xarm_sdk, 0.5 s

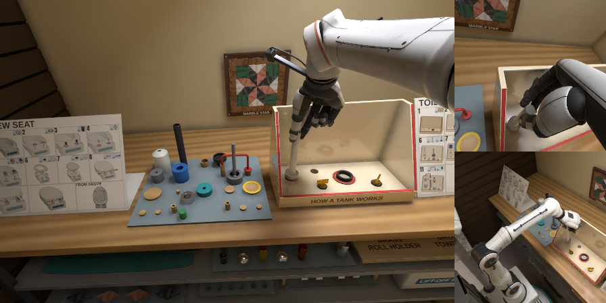R 570 19 202, 3 23 -97, 80 -59 -11, 14, tips 21 49 177, 34 82 179, 9 88 179, -14 57 93, -31 56 85. Base. Camera -14 215 531, 84 1 -54, -2 -100 -5
arm.set_servo_cartesian([570.2, 18.7, 201.6, -173.4, -11.7, 51.9])
arm.set_gripper_position(90)
arm.move_thumb(21.4, 49.3, 177.1)
arm.move_index(34.1, 82.3, 179.0)
arm.move_middle(8.9, 87.9, 178.7)
arm.move_ring(-14.0, 57.2, 93.3)
arm.move_little(-30.6, 55.8, 84.6)
base.move(0.0, 0.0, 0.0)

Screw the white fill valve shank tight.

arm.set_servo_cartesian([570.2, 18.9, 202.1, -173.8, -12.0, 38.6])
arm.set_gripper_position(0)
arm.move_thumb(22.7, 66.9, 171.1)
arm.move_index(32.3, 73.2, 175.3)
arm.move_middle(8.9, 79.9, 174.6)
arm.move_ring(-13.9, 57.2, 87.8)
arm.move_little(-29.1, 56.9, 79.0)
base.move(0.1, 0.0, 0.0)
